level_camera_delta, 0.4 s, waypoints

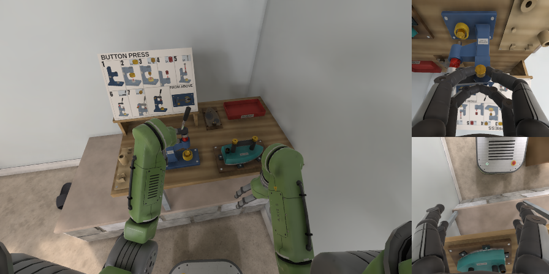R 188 607 231, 0 100 0, -100 0 -3, 126, tips 18 -74 147, 18 74 147, -18 74 147, -18 -74 147. L -152 497 436, -9 75 66, -99 1 -14, 12, tips 19 14 145, 18 -14 146, -18 -6 142, -18 4 141. Base. Camera 705, 0 75 66, 100 0 0

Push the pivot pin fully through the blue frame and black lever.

R500500500 L497500519500500500488t500468480i500546467m500534475r500466475 B500500500
